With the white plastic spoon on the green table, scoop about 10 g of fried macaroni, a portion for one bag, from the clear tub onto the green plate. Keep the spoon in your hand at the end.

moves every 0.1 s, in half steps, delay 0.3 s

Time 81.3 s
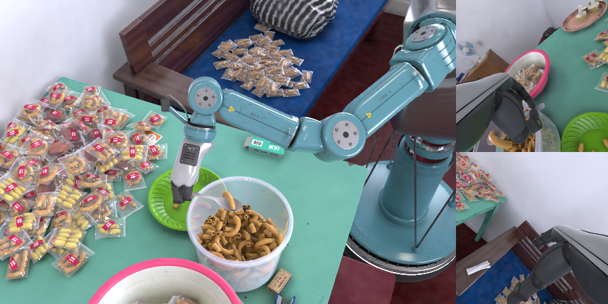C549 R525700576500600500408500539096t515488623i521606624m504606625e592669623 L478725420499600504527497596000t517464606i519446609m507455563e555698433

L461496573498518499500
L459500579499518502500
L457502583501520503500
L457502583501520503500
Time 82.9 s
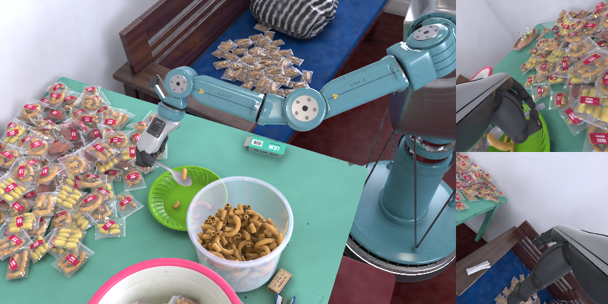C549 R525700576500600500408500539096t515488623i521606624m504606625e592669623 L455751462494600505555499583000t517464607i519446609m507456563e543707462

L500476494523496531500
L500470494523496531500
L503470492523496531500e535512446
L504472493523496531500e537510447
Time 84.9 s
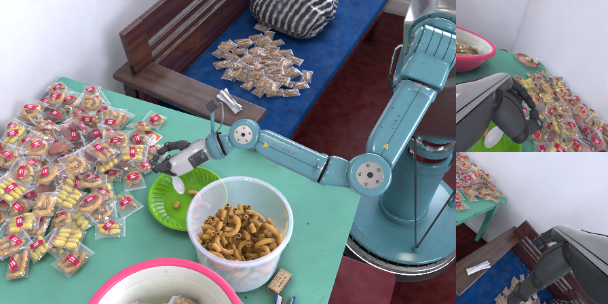C549 R525700576500600500408500539096t515488623i521606624m504606625e592669623 L459736455422542547548490587000t518465607i519446609m507455562e576726431

L512394466499478496500e473456491
L513398460499478497500e475454492
L522418442499476496500
L526442422499472496500
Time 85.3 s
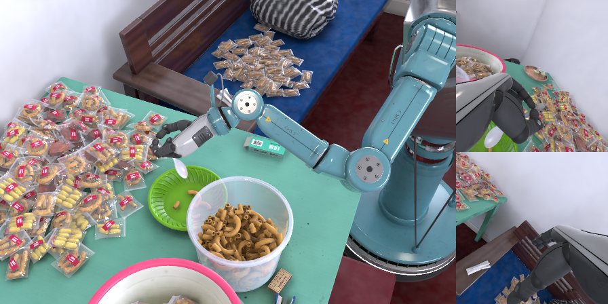C549 R525700576500600500408500539096t515488623i521606624m504606625e592669623 L460717449417543536535490593000t518465607i519446609m507455562e572718427

L534470406497472495500
L536492398497472495500
L536506398499474496500
L536514400499472496500
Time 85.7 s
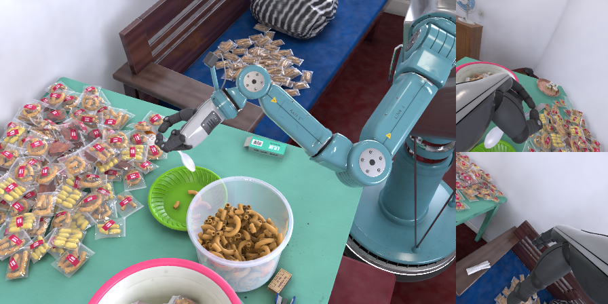C549 R525700576500600500408500539096t515488623i521606624m504606625e592669623 L465698434413546518515490598000t518465607i519446608m507455562e569709425

L533534408499474496500
L528554419499476497500e527526496
L516578446499480497500e525532502
L505592472499486497500e518536510
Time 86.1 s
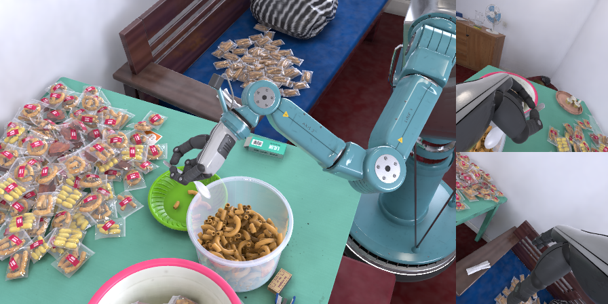C549 R525700576500600500408500539096t515488623i521606624m504606625e592669623 L473700412413549501496490599000t518465607i519446608m507455562e575709421

L507590492499492497500e519538513
L513574500e522534510
L524554504500498500500
L532540506501498498500
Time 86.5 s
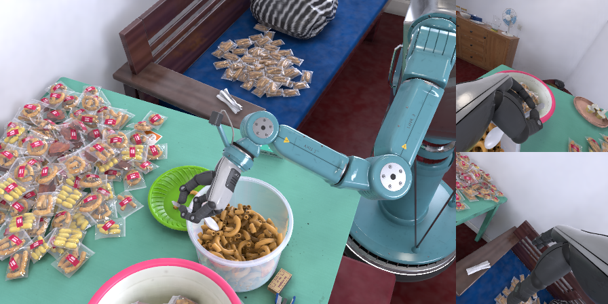C549 R525700576500600500408500539096t515488623i521606624m504606625e592669623 L476717402414550490483491598000t518465607i519446608m507455562e580716421

L533536507501498496500
L530536506500500494500
L524534504502500488500t504479486i504517488
L520532505503500484500t503479486i502511495
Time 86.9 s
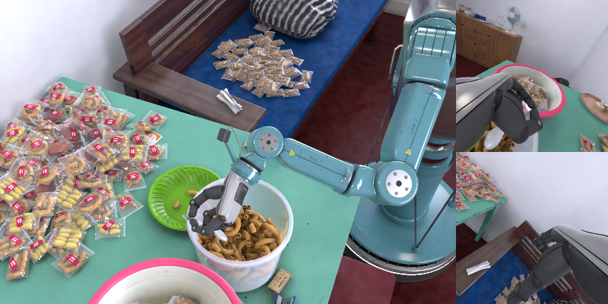C549 R525700576500600500408500539096t515488623i521606624m504606625e592669623 L481727402415551489482491598000t518465607i519446608m507455562e585723423

L516530503505500479500e500490494
L514530503505500474500i503513493e492484491
L510526501506500470500e484480492
L508524503506500468500
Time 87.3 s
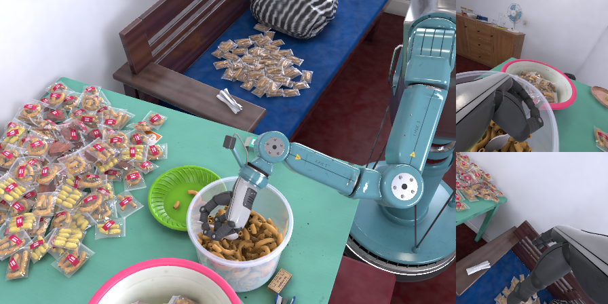C549 R525700576500600500408500539096t515488623i521606624m504606625e592669623 L487735404420559490481491598000t520462607i520450605m507455562e589725423

L508522503506500464500
L508520503506500462500
L504518501509500461500
L502514501508500463500
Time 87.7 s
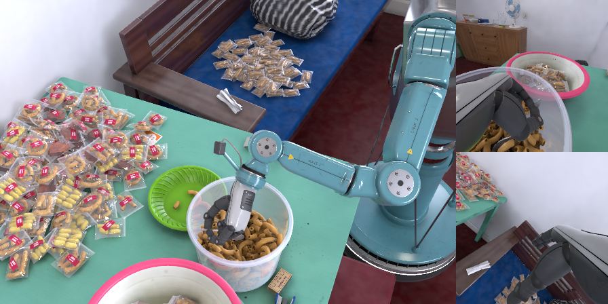C549 R525700576500600500408500539096t515488623i521606624m504606625e592669623 L489741404434575493479491597000t521461607i520450606m507455562e586722422

L504510499506500462500
L506506500506500464500
L506502502506500468500
L504496501506500470500
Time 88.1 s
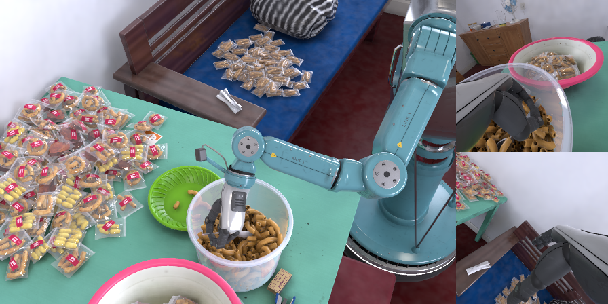C549 R525700576500600500408500539096t515488623i521606624m504606625e592669623 L491745404454589496477492597000t521461607i520450606m507455562e578716422

L504488501505500474500
L502478501504500482500
L496464499503500491500t500482487i503514491
L491454497501500498500
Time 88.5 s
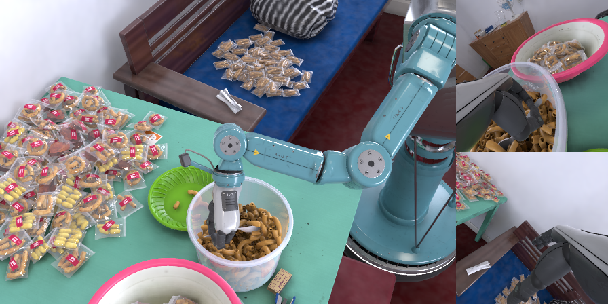C549 R525700576500600500408500539096t515488623i521606624m504606625e592669623 L493746405479598501475494597000t521461607i520450607m507455562e570711425

L482448496499500504500
L474448495498500506500
L464454494500500500500
L458462492502500494500
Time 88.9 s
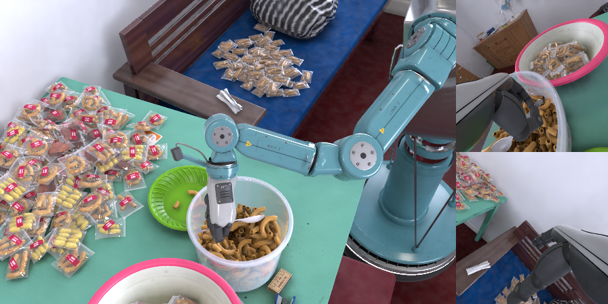C549 R525700576500600500408500539096t515488623i521606624m504606625e592669623 L492738405485599502475494597000t521461607i520450607m507455562e565707427

L456470492501500492500
L462476494501500492500
L475486498
hold
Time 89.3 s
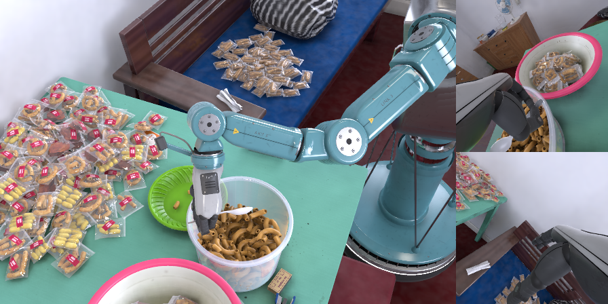C549 R525700576500600500408500539096t515488623i521606624m504606625e592669623 L485729403486599503474493596000t520461607i520450607m507455562e556701433

L498500499
Lt500482485
hold
L504496506499508496500
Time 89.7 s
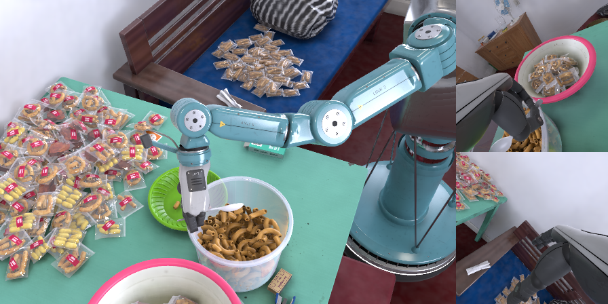C549 R525700576500600500408500539096t515488623i521606624m504606625e592669623 L481726403489599503474494596000t520462607i520450606m507455562e549694440

L511490518497522491500
L516484527496532486500
L521484532496536486500
L522484535496536486500
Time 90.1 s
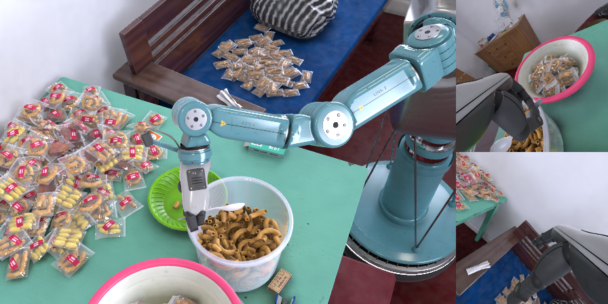C549 R525700576500600500408500539096t515488623i521606624m504606625e592669623 L481726403491600503478495597000t520462606i520450606m507455562e550695439

L525486538496536486500e528504467
L531488544499536489500e534490456
L538492555500536494500e548482446
L546494564499538496500e553470444
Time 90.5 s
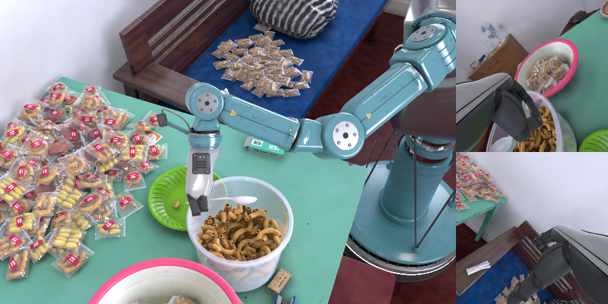C549 R525700576500600500408500539096t515488623i521606624m504606625e592669623 L486722410501600500504500600000t520462606i520450606m507455562e555698434

L552498572501538496500e551460448
L555500575503538497500t500481485i503513492
L555502575503538499500
L553506573504538499500
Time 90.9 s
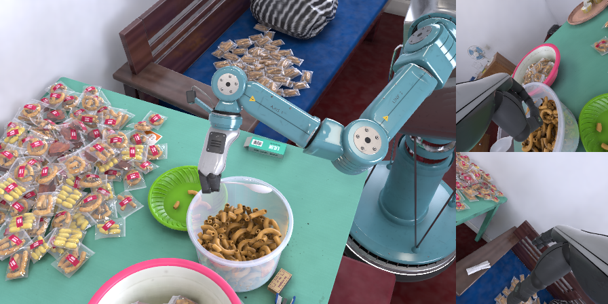C549 R525700576500600500408500539096t515488623i521606624m504606625e592669623 L494721422505600497531501595000t520462606i520450606m507455562e564695424

L553514573506538496500
L552528572509536492500
L548546571511534491500
L541564560515530488500
